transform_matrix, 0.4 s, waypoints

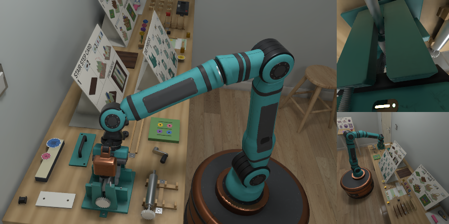R 716 79 865, 16 41 -90, -93 37 1, 40. Camera 801 752 1783, -28 -69 -66, -95 30 9
matrix: -0.338 -0.927 0.161 0.716 -0.831 0.374 0.412 0.079 -0.443 0.006 -0.897 0.865; gripper: 0.040

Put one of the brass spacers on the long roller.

matrix: -0.366 -0.914 0.176 0.709 -0.819 0.407 0.405 0.071 -0.442 0.004 -0.897 0.948
